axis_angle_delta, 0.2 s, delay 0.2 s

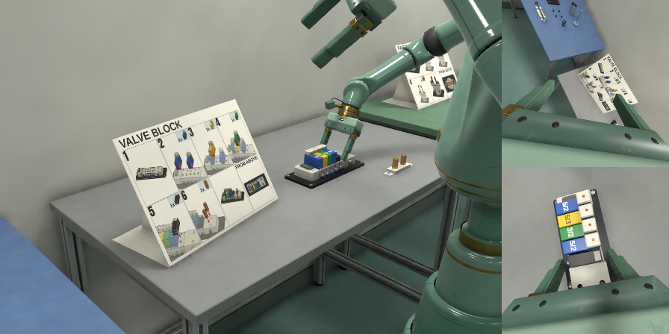R 436 -288 54, 23 43 -87, 89 -46 0, 78. L 361 423 511, 72 2 -69, 35 -87 35, 110. Base. Camera 199 1201 624, 30 -87 -38, -95 -32 0

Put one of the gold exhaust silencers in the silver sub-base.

right position: -0.1 0.0 4.7; rotation: -0.49 -0.85 -0.20 0.1
left position: 0.0 0.0 0.0
base: 0.0 0.0 0.0
